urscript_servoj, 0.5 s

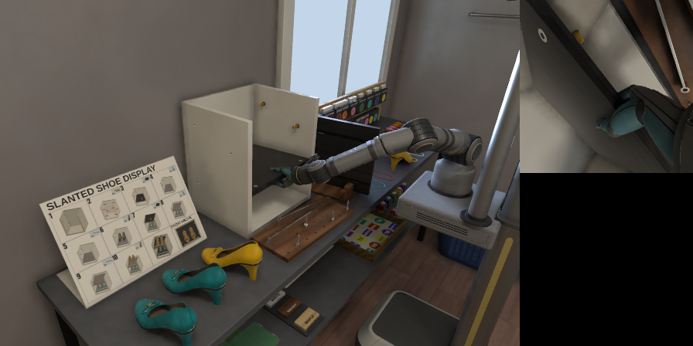R joints -76 65 -41 71 -47 27 -79, 575 385 172, 98 5 17, 17 -7 -98, 7, tips 13 31 103, 20 50 105, 5 50 105. Torso joints 574. Base. Camera -159 1335 773, 57 -69 -45, -76 -65 2
servoj([-1.3268, 1.1328, -0.7085, 1.2424, -0.8229, 0.4685, -1.3864])
rq_move(234)
set_thumb([0.013, 0.031, 0.103])
set_index([0.020, 0.050, 0.105])
set_middle([0.005, 0.050, 0.105])
set_torso([0.574])
set_base([0.000, 0.000, 0.0000])

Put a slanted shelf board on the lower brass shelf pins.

servoj([-1.3630, 1.2957, -0.8041, 1.1919, -0.8521, 0.4433, -1.2125])
rq_move(255)
set_thumb([0.017, 0.074, 0.070])
set_index([0.016, 0.025, 0.091])
set_middle([0.003, 0.020, 0.083])
set_base([0.000, 0.000, 0.0001])
